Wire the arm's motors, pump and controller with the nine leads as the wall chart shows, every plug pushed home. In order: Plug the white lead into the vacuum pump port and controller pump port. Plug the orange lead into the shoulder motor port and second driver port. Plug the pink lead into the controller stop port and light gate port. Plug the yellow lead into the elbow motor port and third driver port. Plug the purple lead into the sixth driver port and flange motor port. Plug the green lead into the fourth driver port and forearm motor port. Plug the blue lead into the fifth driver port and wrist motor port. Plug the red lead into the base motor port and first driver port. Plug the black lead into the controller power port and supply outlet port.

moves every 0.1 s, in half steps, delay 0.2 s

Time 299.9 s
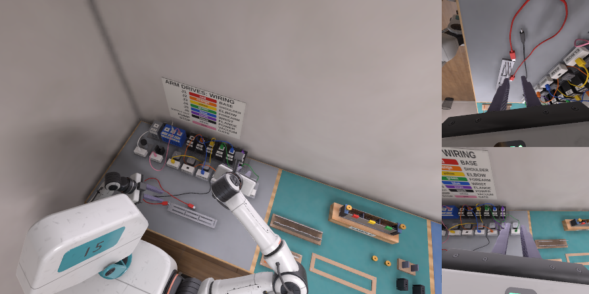C559 R527710346532578554586500449027e548683254 L435791349559581503494500600032e345786317

L497550500e482504469
L497528500e490504482
hold
L500502500
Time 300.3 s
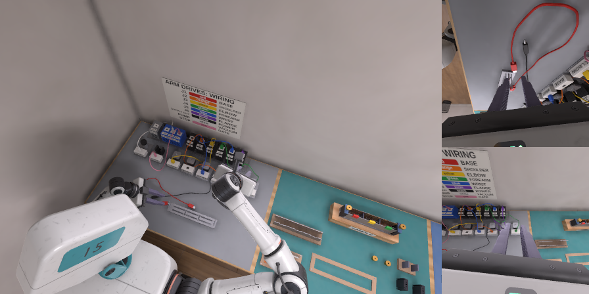C559 R527710346532578554586500449027e548683254 L434803349558582504493500600032e341786311

R500500500
hold
L500504500
L500514500
L501524499
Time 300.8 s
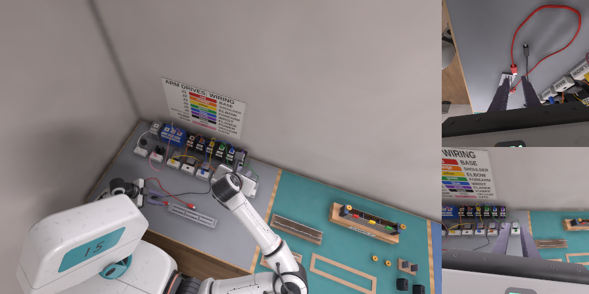C559 R527710346532578554586500449027e548683254 L434804349558581504493500600032e340787311

L503530500
L500532500
L500530500
L500526500
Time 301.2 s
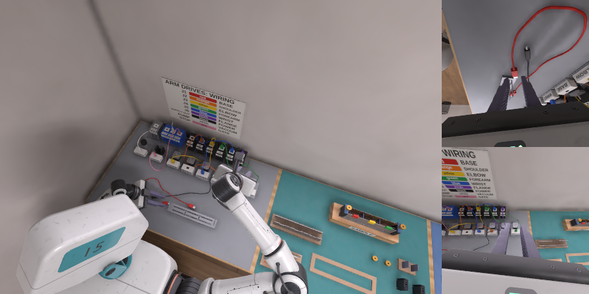C559 R527710346532578554586500449027e548683254 L434810349558582504493500600032e339787308

L500518500
L500510500
hold
L500502500
